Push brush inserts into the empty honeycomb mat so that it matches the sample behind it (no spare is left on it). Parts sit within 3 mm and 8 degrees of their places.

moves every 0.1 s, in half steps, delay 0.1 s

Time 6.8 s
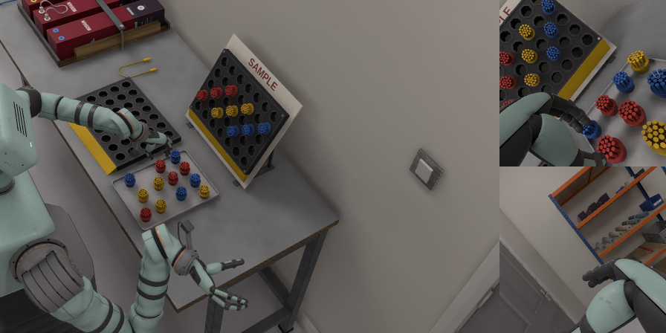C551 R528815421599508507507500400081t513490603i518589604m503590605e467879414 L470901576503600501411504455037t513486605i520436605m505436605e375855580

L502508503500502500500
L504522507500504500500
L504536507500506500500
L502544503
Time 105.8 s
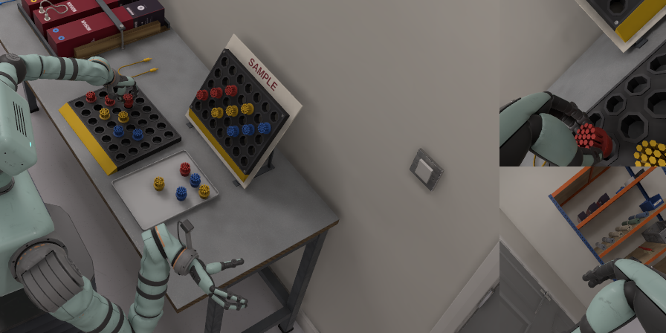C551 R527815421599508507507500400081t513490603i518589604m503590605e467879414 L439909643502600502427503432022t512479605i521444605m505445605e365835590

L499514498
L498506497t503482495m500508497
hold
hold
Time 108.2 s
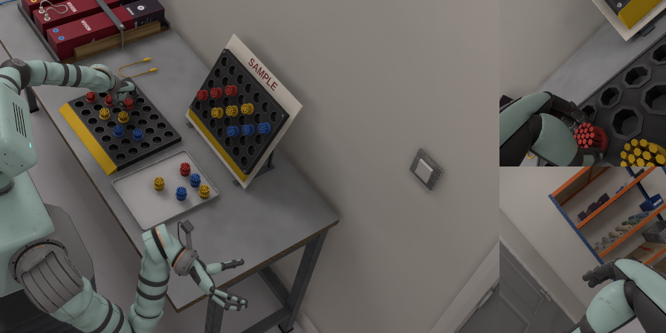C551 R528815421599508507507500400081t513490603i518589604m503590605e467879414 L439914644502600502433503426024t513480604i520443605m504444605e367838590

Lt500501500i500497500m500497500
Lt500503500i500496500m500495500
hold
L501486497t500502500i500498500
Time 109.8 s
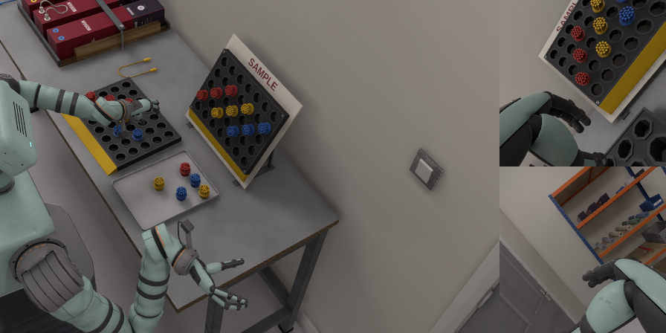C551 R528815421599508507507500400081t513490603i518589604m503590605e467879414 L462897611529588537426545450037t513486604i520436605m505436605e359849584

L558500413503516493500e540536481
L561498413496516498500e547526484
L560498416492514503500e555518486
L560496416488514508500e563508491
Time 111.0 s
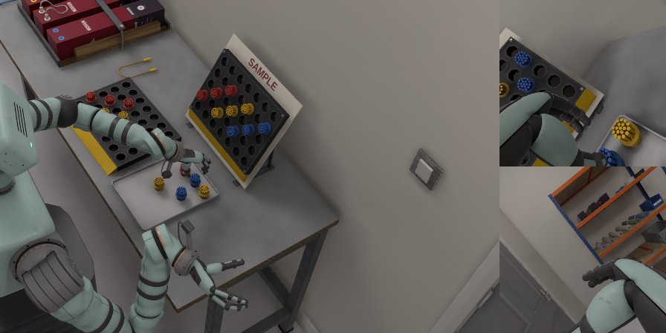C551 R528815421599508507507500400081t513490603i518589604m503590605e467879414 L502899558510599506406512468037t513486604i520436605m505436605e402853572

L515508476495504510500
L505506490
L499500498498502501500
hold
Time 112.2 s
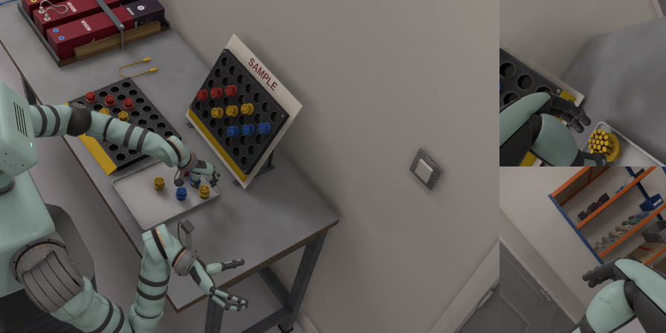C551 R528815420599508507507500400081t513490603i518589604m503590605e467879414 L508908555503600501405503470037t513486604i520436605m505436605e412853565

L497524499t500495500i500505500m500505500
L497512499t500495500
L497504499t500496500i500505500m500505500
Lt500496500i500505500m500505500
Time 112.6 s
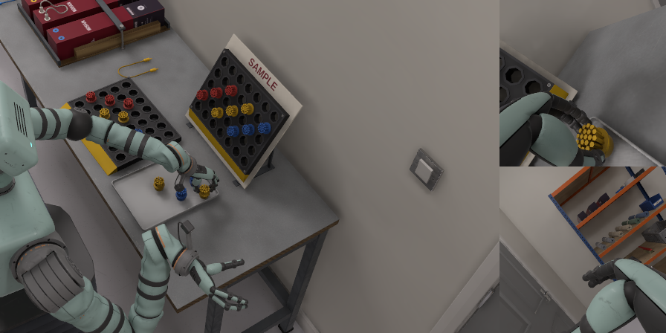C551 R528815420599508507507500400081t513490603i518589604m503590605e467879414 L508914555503600501405503470028t513481604i520440605m505440605e413855563

Li500505500m500505500
Lt499501500i500500499m500505500
Lt500496499i500502499m500501499
Lt501488497i499505498m500503498
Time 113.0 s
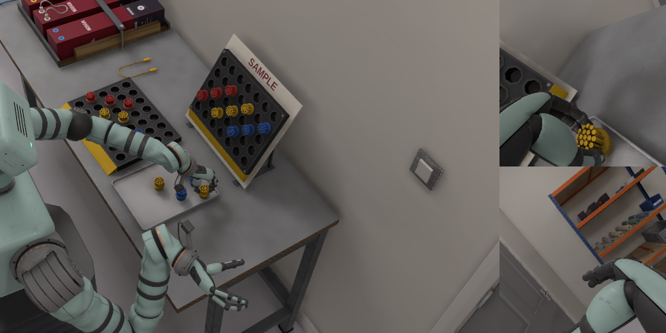C551 R528815420599508507507500400081t513490603i518589604m503590605e467879414 L508914555503600501405503470025t513482605i520443605m505444606e413855562

L498498501t501482495i499508498m500505497
L497498502m500506498
Lt501485496i499508498m500507498
hold
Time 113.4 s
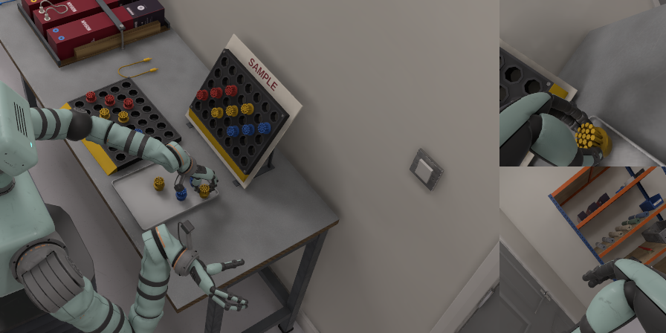C551 R528815420599508507507500400081t513490603i518589604m503590605e467879414 L508914556503600501405503470022t513479604i520443605m505444605e413855562

hold
L498482501
L497464502
L492444505503498493500e487484527
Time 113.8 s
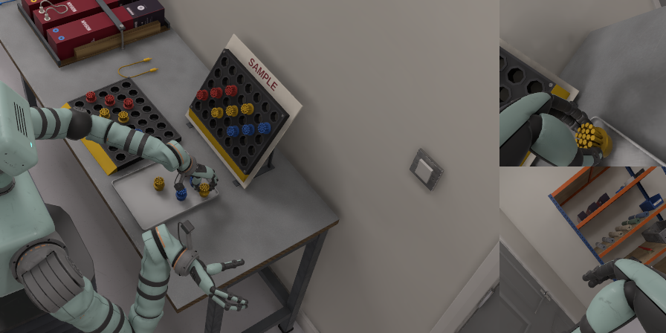C551 R528815420599508507507500400081t513490603i518589604m503590605e467879414 L508912556503600502405503470022t513479604i520443605m506444605e412855563

L483430514506496487500
L465434534510494479500
L449448554515492471500
L438464570518490469500
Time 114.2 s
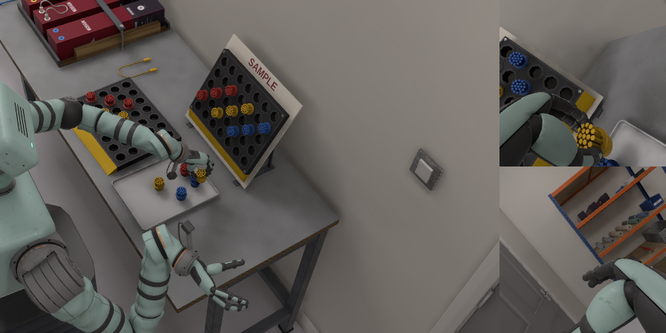C551 R528815420599508507507500400081t513490603i518589604m503590605e467879414 L503899561515599508407517467022t513479604i520443605m506444605e405853571

L432476579521490470500
L427488582520490475500
L426496585519490481500e412502523
L429498586517488486500e420494520
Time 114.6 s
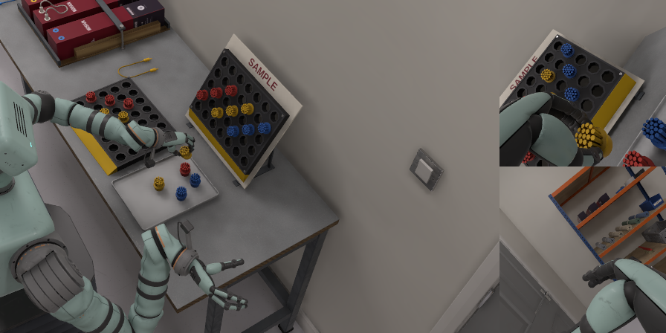C551 R527815421599508507507500400081t513490603i518589604m503590605e467879414 L489894579533591524415540464022t513479604i520443605m506444605e385856578

L429500586512488492500e430488516
L431500585502488503500e441470523
L432498586494488513500t503485496e456448531
L433502588487490520500
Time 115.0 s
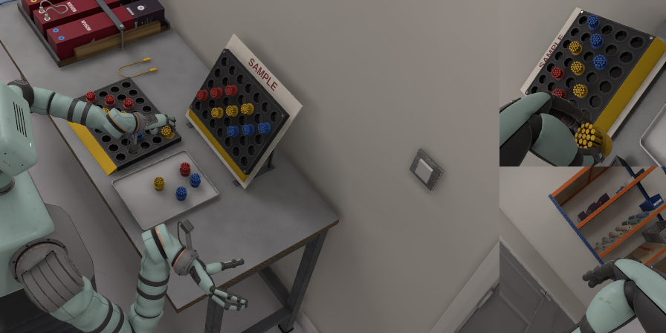C551 R527815421599508507507500400081t513490603i518589604m503590605e467879414 L473894598532589531420543459022t513479604i520443605m506444605e369852583

L435504587481490522500
L438514585475490523500
L441524578473490524500
L453534563475490521500
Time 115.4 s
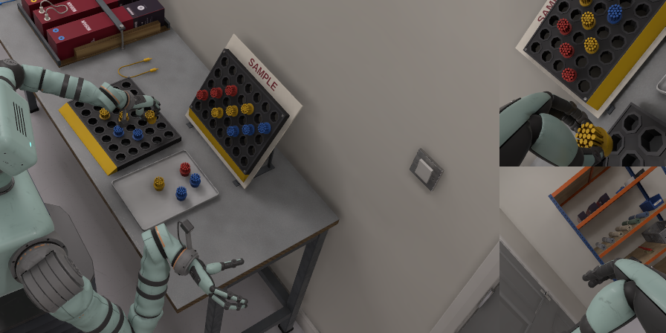C551 R527815421599508507507500400081t513490603i518589604m503590605e467879414 L459898617515597518417522448022t514479604i520443605m506444605e363838589

L469542544476492515500
L483536522483494511500
L494522506490496506500
L499510498495498503500
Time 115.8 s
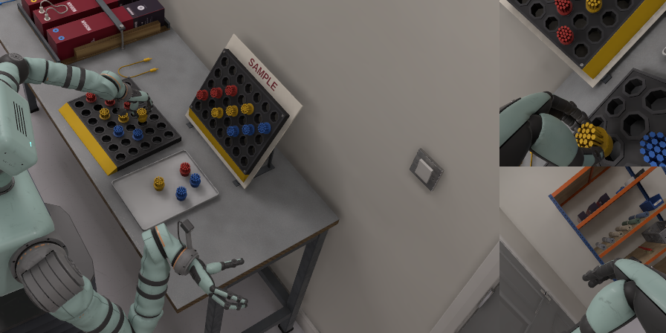C551 R528815421599508507507500400081t513490603i518589604m503590605e467879414 L452907625504600503419505442022t514479604i520443605m506444605e366834591

L499500498498500501500t500485496
hold
hold
hold
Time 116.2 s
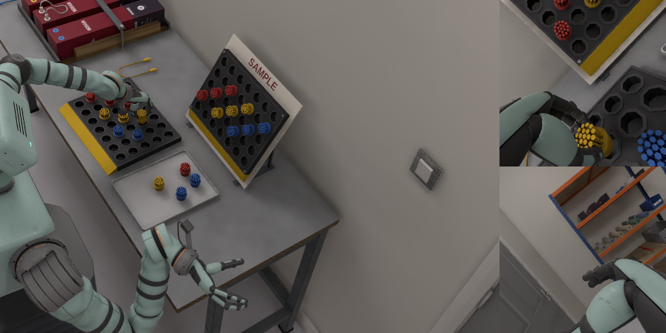C551 R527815421599508507507500400081t513490603i518589604m503590605e467879414 L452908625503600502419504441022t513479604i520443605m506444605e367834591

hold
L500496496
L500498496
hold
hold
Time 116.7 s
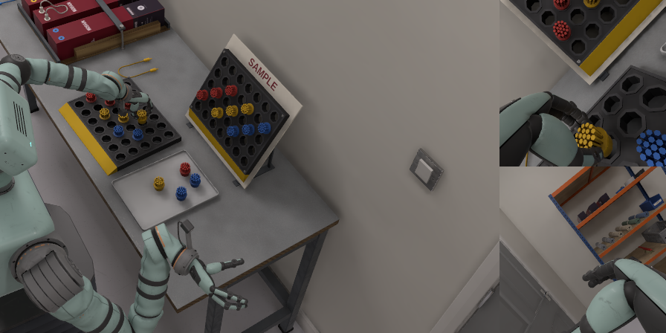C551 R528815421599508507507500400081t513490603i518589604m503590605e467879414 L452908625503600502419504441022t513479604i520443605m506444605e367834591

hold
L501500497500502500500
L502506496501504502500
L501516497
L499522498
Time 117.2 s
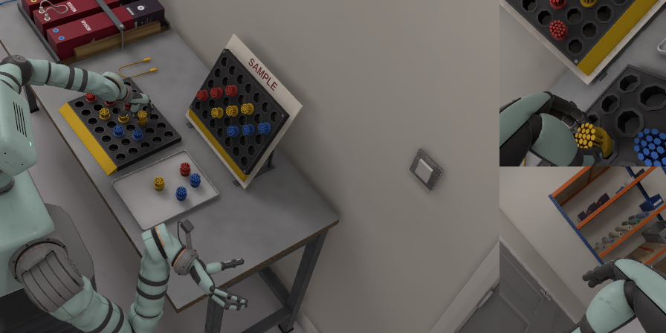C551 R527815421599508507507500400081t513490603i518589604m503590605e467879414 L453909625503600502418503443022t513479604i520443605m506444605e368835590

L499514498
hold
hold
hold
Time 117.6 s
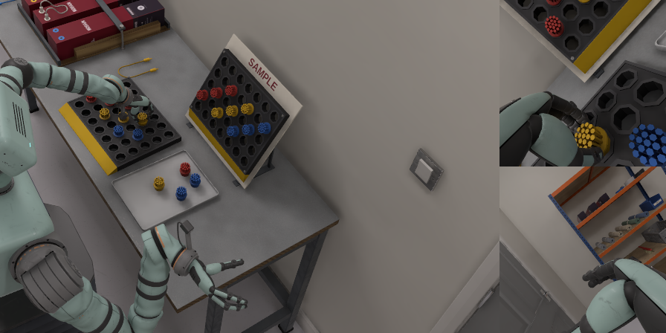C551 R527815420599508507507500400081t513490603i518589604m503590605e467879414 L453912625503600502418504443022t513479604i520444605m506444605e369837590

L499492498
L498484497500498500500
L499484498499486498500
L499488498501474497500
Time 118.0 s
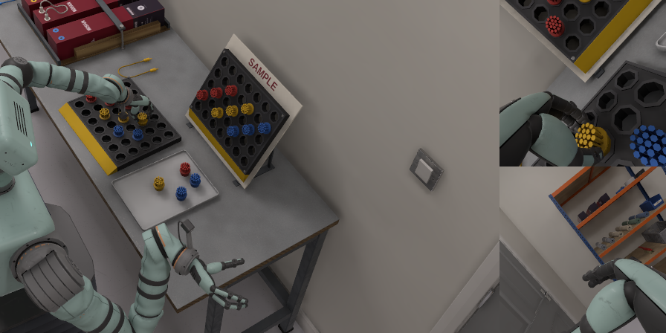C551 R528815421599508507507500400081t513490603i518589604m503590605e467879414 L453911625503600502419503441022t513479604i520443605m506444605e369836590

L500500496502480499500
L500512496
L501510497
L499502498
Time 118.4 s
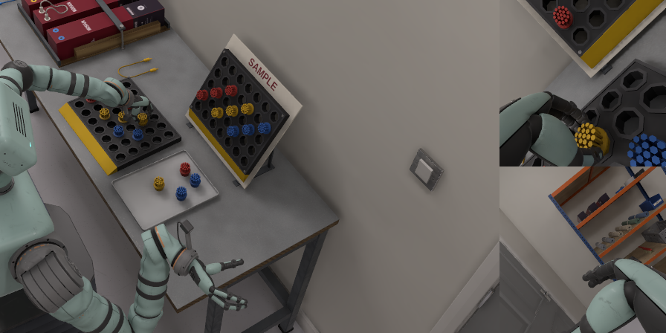C551 R527815421599508507507500400081t513490603i518589604m503590605e467879414 L453912625503600503426504433022t513479604i520443605m506444605e369839589

hold
hold
hold
hold
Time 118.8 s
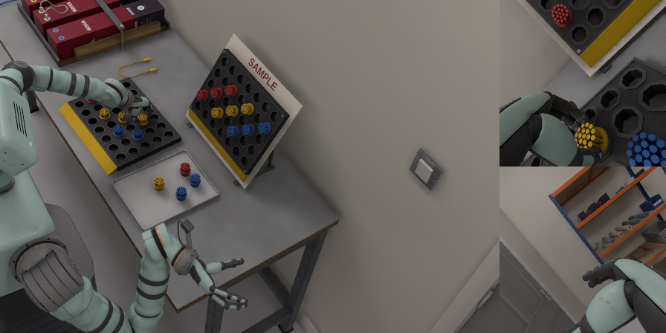C551 R527815421599508507507500400081t513490603i518589604m503590605e467879414 L453912625503600503426504433022t513479604i520443605m506444605e369839589

hold
L499494498t503485496i499509498
hold
hold
hold
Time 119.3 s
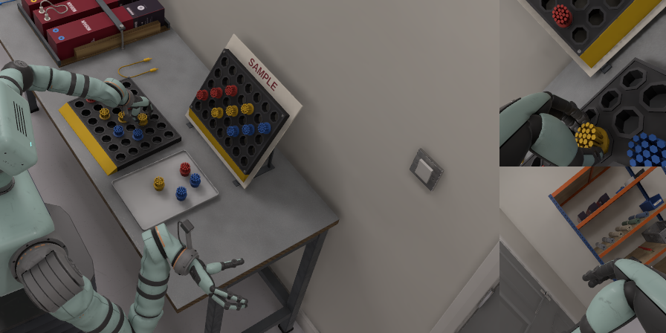C551 R528815421599508507507500400081t513490603i518589604m503590605e467879414 L453912625503600503426504433022t514479604i520444605m506444605e369839589

L500488496500502500500t502478493i498512496m499510496
L500482496500506500500t502475492i498513496m499511495
L500484496500518500500t503474491i498515495m499512495
L500492496500532500500e505476508
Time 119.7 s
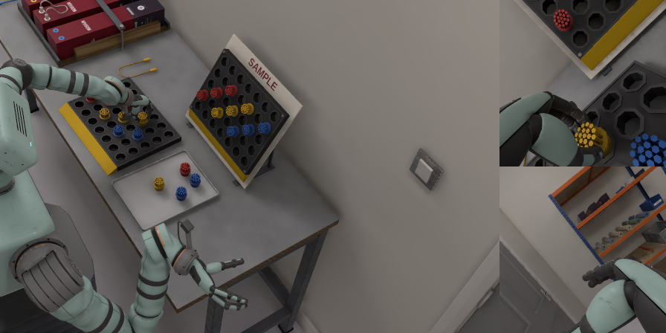C551 R528815421599508507507500400081t513490603i518589604m503590605e467879414 L453910625503600502424504436021t514478604i520444605m505445605e368838590

L499496498500538500500
L497498499500538500500
L497504499500526500500
L499512498500514500500
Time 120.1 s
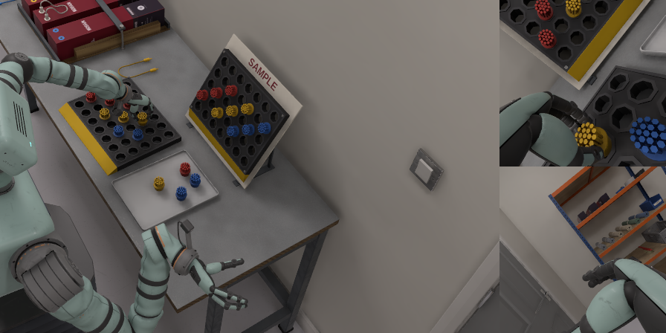C551 R528815421599508507507500400081t513490603i518589604m503590605e467879414 L453910625503600502409504458021t514478604i521444605m504445605e369833591

L500520496
L498530497
L498534497
L498536497
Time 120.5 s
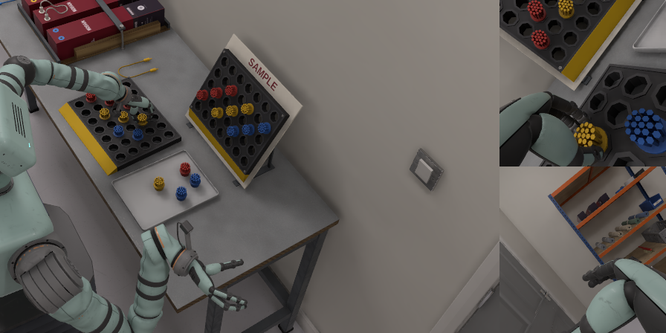C551 R527815420599508507507500400081t513490603i518589604m503590605e467879414 L453913625504600502408504461020t514478604i521445605m504446604e371835590

L498532497498502501500t501474490i497513496
L498524497t501480494i498510498m500508498
L498510497t500493498i499503499m500503499
L498496497t500501500i501500500m501500500
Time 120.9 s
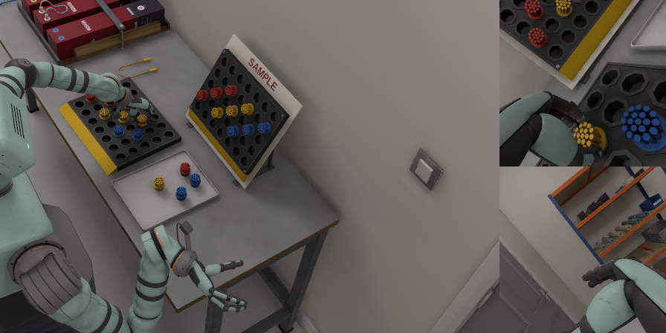C551 R527815420599508507507500400081t513490603i518589604m503590605e467879414 L453915625504600501408505462020t514478604i521444605m504445604e372837590

L500492496t500502501i500499500m500499500
Lt500502500i500499500m500499500
Lt500501500i500498500m500498500
Lt501503500i500496500m500496500
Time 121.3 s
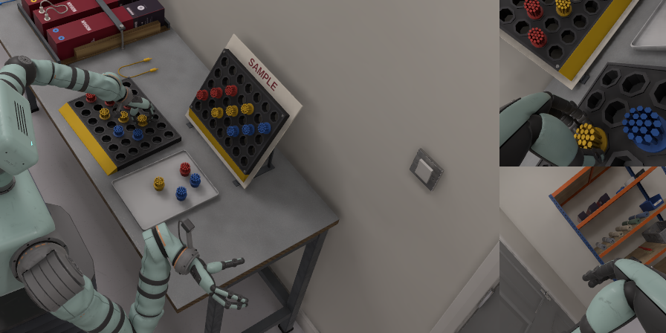C551 R528815421599508507507500400081t513490603i518589604m503590605e467879414 L453914625504600501408504462026t514481605i521443605m504443604e371835590

hold
Lt500502500m500497500
L499490498t500501500m500499500
L499474498t499500500m501500500
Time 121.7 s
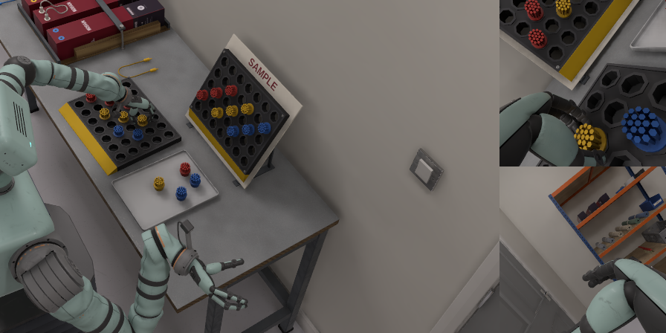C551 R528815421599508507507500400081t513490603i518589604m503590605e467879414 L453914625504600501408504462032t514484605i521439605m504439604e371835590

L504456491508500497500i499499500m501499501
L513442473516500492500t499500500
L526440452524502485500t499502500i499497500m501497501
L543446430526502478500
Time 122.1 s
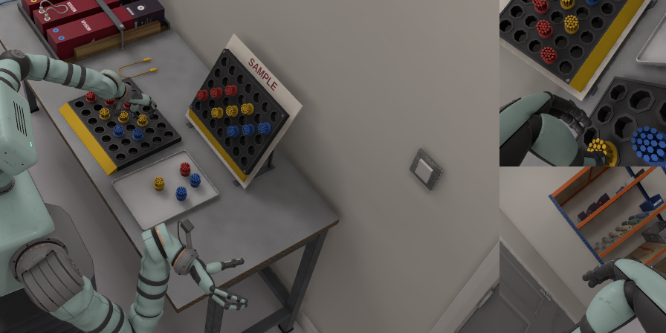C551 R527815421599508507507500400081t513490603i518589604m503590605e467879414 L455904621508599509408511463033t513484605i520438605m505438605e367831592

L555460415526502474500
L559474410525502472500
L562486408518502476500
L564494407508502483500
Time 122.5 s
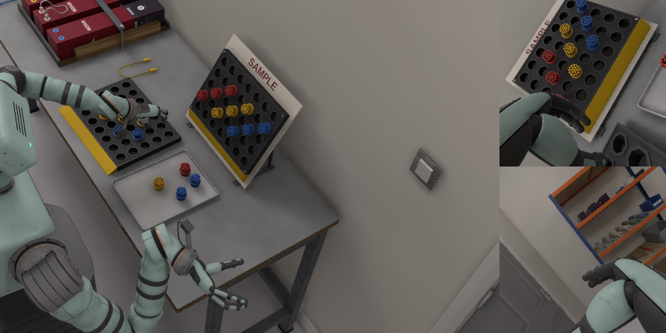C551 R527815421599508507507500400081t513490603i518589604m503590605e467879414 L468897604526593527411534469037t513486605i520436605m506436606e364843588

L564498407497502495500
L566498410484504508500
L568500409476504518500e590500488
L567502412475502523500e601492483
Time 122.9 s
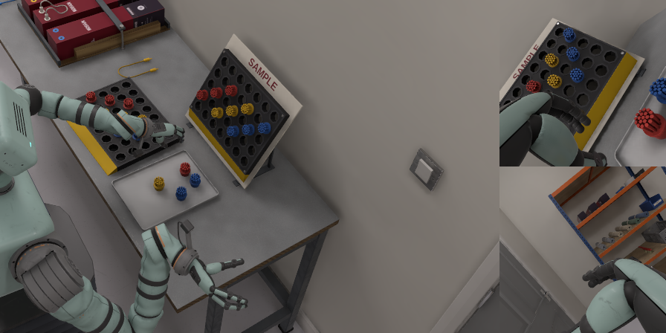C551 R528815421599508507507500400081t513490603i518589604m503590605e467879414 L483897585526594521411532468037t513486605i520436605m506436606e375854581

L561504418477502527500
L553506428481502526500
L539508446485502521500
L523510469490502514500
